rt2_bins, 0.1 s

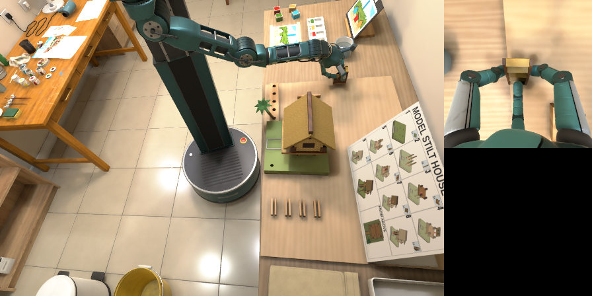R 118 672 62, 14 38 -91, 66 -72 -20, 33, tips 0 -30 152, 25 15 152, -13 7 147. Base. Camera 936 177 975, -55 -8 -83, 17 96 -20

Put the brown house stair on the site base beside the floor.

0 132 123 143 128 128 128 225 128 128 128 128 128 128 128 128 128 128 128 128
